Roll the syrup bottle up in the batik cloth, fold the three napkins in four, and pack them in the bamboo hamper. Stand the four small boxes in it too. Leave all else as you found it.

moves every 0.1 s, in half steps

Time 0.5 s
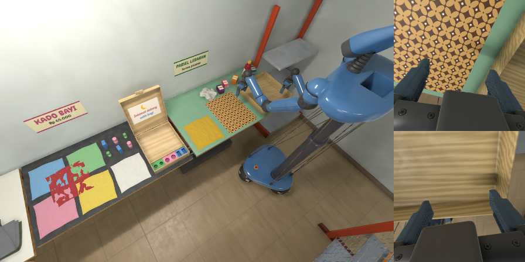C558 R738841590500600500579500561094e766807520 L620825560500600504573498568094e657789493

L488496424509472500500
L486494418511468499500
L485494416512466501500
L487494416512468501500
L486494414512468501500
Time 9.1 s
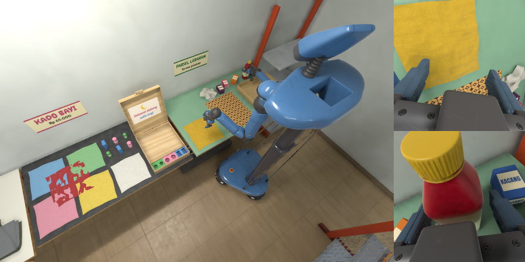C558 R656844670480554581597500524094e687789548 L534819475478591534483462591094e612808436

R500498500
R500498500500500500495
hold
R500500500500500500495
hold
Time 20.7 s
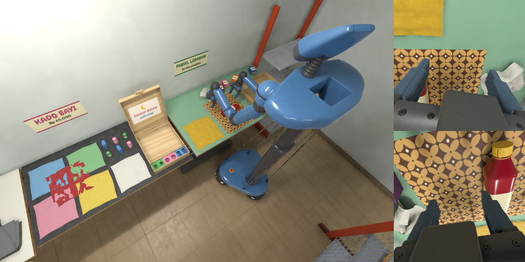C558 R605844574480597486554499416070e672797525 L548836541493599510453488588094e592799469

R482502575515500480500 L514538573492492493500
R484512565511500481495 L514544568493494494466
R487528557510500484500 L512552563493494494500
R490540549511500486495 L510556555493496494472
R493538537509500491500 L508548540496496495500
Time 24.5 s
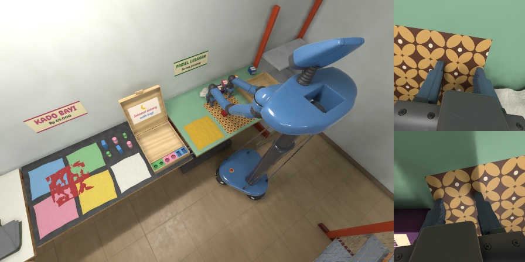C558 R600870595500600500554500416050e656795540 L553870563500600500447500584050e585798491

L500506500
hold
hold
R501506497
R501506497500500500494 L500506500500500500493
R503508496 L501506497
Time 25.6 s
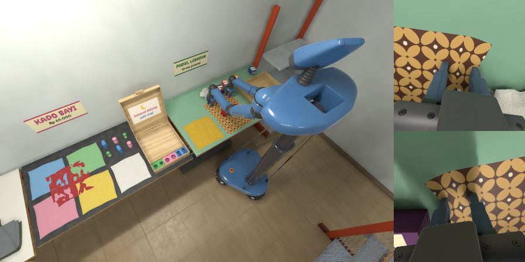C558 R601870593500600500554500416035e657796538 L553870562500600500447500584036e586799490

R505508496500500500496 L503506496
R504508494500500500497 L503506496500500500496
R504508494 L504506494
R504508494499500498492 L504506494500500500495
R506508493499500498490 L504506494
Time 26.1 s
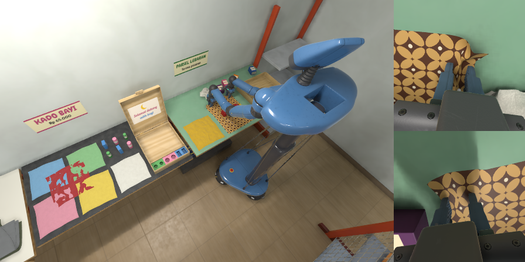C558 R602870592500600500554500416031e658798537 L554870561500600500446500584021e587801488

R506506493500500500490 L502506495500500500496
R505506496500500500497 L502506495
R505508496500500500490 L502508495500500500495
R505508496500500500490 L504508494
R506508493497500499490 L504506494500500500494
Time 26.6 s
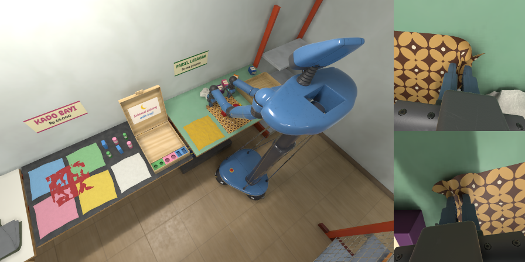C558 R603870591500600500554501416011e659800536 L555870559500600501446500584012e588802487

R506506493500500500495 L505508491498500501494
R507508492500500500495 L504508494500500500495
hold
hold
R502506499
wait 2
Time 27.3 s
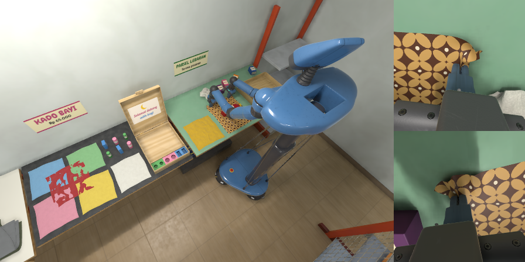C558 R603870590499600500554501416002e660801534 L556870558500600501446499584002e588803486

R503498496 L503498496497500499500
R505486496499500498500 L504488494
R504470494 L504472494
R507460490 L507460490501500502500
R510456484504500503500 L509454487504500503500
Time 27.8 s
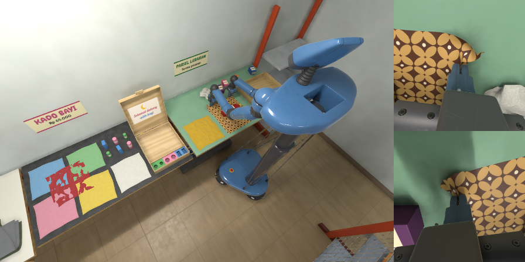C558 R604865588500600500554500416002e662803533 L556865557500600500446500584002e589805484

R511454481506500504500 L511452481506500504500
R514456478509500505500 L514454478507500506500
R516458477509500505500 L514458478507500506500
R518460476510500507500 L516462477510500507500
R517462474512500507500 L517462474512500507500
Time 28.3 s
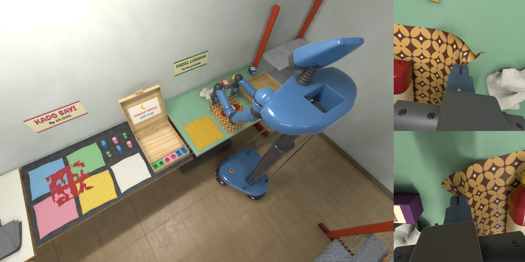C558 R608852583495600508554510416002e669810525 L560853551495600508447491584002e594811475

R520466471512500507500 L518464472512500507500
R520468468513500509500 L519468469513500509500
R520474466516500510500 L522474467516500510500
R521480466518500509500 L522478467517500512500
R523484465519500511500 L523482465519500511500
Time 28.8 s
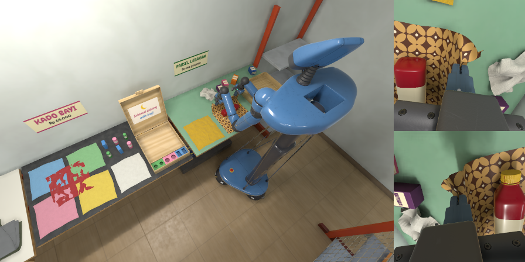C558 R613844574486596522552526419002e679817513 L566844543486597522448474582002e601817461

R524486462519500513500 L524486462519500513500
R524490462519500513500 L524492462519500513500
R524496462519500513500 L523496465519500513500
R523502465519500513500 L521500466519500513500
R523506465519500513500 L521506466519500513500
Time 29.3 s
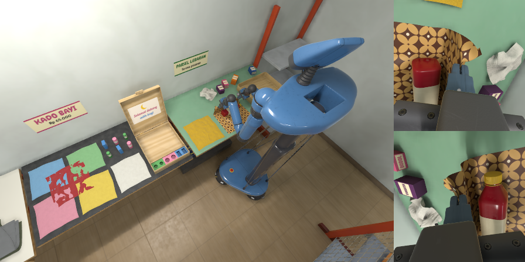C558 R620842564475588540548547426002e696821498 L572842533475589539453454575002e610821440

R522510467519500511500 L522510467521500512500
R522514467519500511500 L520514468521500512500
R520518466519500513500 L520518468519500513500
R520522468519500513500 L520522468519500513500
R520528471519500513500 L519526469519500513500
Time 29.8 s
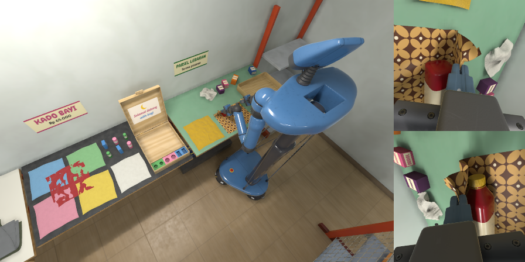C558 R626847555465576555541565436002e716820487 L578847524465576554459435564002e616819416

R519532474519500513500 L516532473519500513500
R514534478517500512500 L514534478519500511500
R511534481513500509500 L510534484515500508500
R507530488510500507500 L507528490510500507500
R504522494506500504500 L505522496507500506500
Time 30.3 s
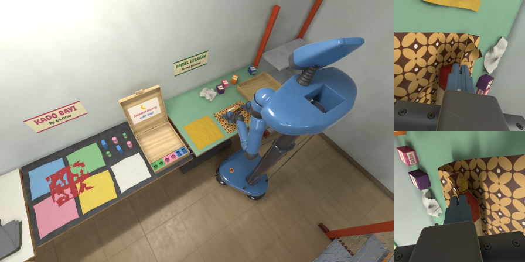C558 R629855549459564565534577446002e730817485 L581854518459564564465424554002e615814401

R501510497504500503500 L503512496
hold
hold
hold
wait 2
R499500503
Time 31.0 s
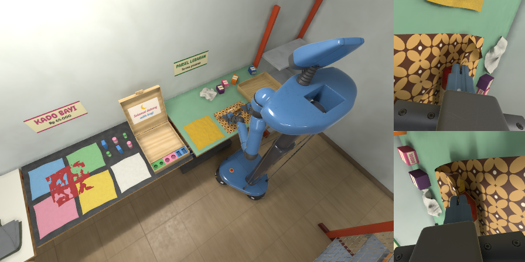C558 R630857548458562566533578448002e730816485 L581857518457562566467422553002e615814400

hold
R501500502
hold
hold
R502502499502500499500 L500502500502502499500
R501504497503500501500 L500502500503502501500
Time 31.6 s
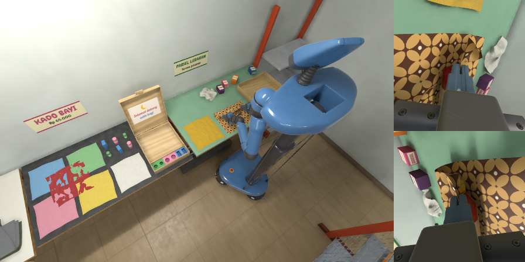C558 R630857549458562566533578448002e730816485 L581857518458562566467422553002e615814400

R501504497504500503500 L501504497504500503500
R503506496504500503500 L501506497505500502500
R503506496505500502500 L501506497505500502500
R502506495 L501506497505500502500
R503506496503500501500 L502506499504500503500
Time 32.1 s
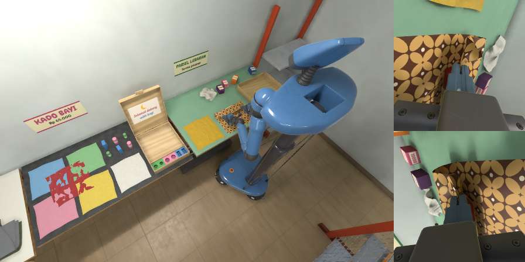C558 R630858548457559568532581451002e732816485 L582858517457559569468419549002e615813398

R502504499503500501500 L502504499504500503500
hold
hold
hold
R500500500501500502523 L500500500500500500523
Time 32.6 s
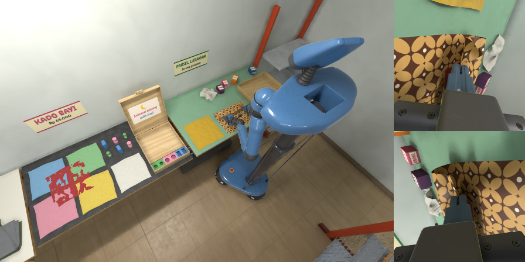C558 R630859548456558569531582452002e732816486 L582859517456557570469418548002e614813397

hold
R500500500500500500500
hold
hold
hold
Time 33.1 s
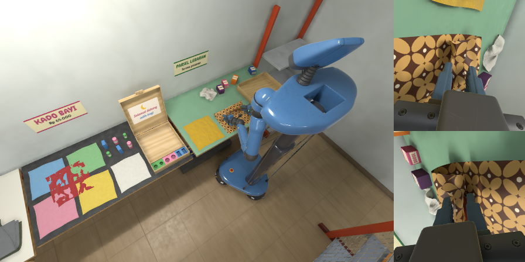C558 R630859548456557569531582452025e733816486 L582859517456557570469418548025e614813398

hold
hold
R501500497 L501500497
R504500494 L502500495
R507498490 L507498490
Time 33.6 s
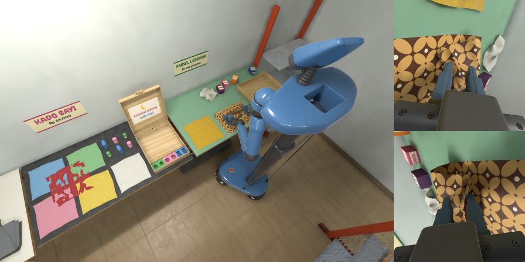C558 R631859547456557569531582452025e733815486 L582859516456557570469418548025e614813397

R511498486 L510498484
R515498480 L513496481
R515494475 L515494475
R515490475 L517490474
R515486475 L515486475
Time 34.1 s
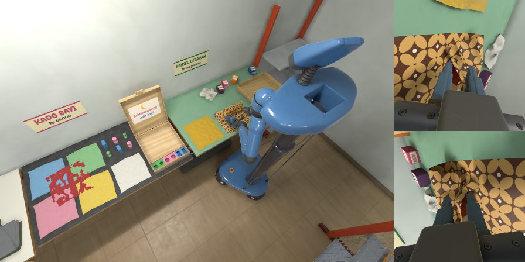C558 R635857541456557569531582452025e738813488 L586857510456557570469418548025e610810391

R511486481 L510486484
L505494491
hold
hold
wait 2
R500494500 L500494500
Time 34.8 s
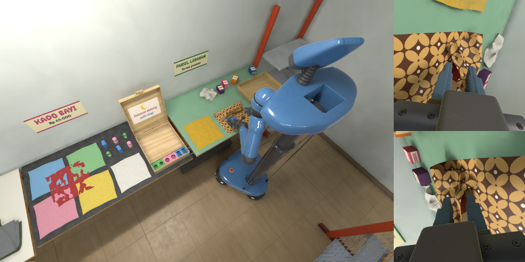C558 R636856539456557569531582452025e740813490 L587856508456557570469418548025e608808389

R500482500e500482500 L500482500e500482500
R500466500e500464500 L500466500e500464500
R500454500e500456500 L500454500e500456500
R500450500e500458500 L500450500e502458499
R500452500e500460500 L500452500e502458499
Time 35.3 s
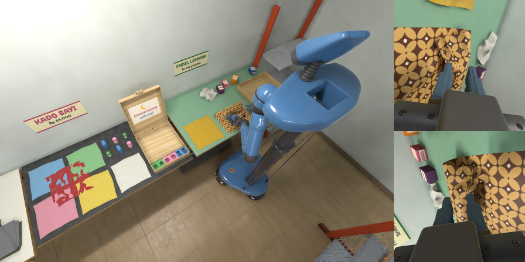C558 R636846539456557569531582452025e741804490 L587846509456557570470418548025e608800389

R500462500e498460501 L500462500e500460500
R500478500e498466501 L500478500e501466502
hold
hold
hold
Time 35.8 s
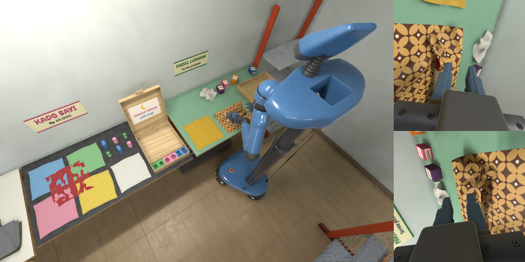C558 R636841539456557569531582452025e740798490 L587841508456557570469418548025e608793389

hold
hold
R496498502497496495503 L490496498497500499500
R489496505498492490506 L477492498493500499500
R482494509497488484500 L462486498489498501500
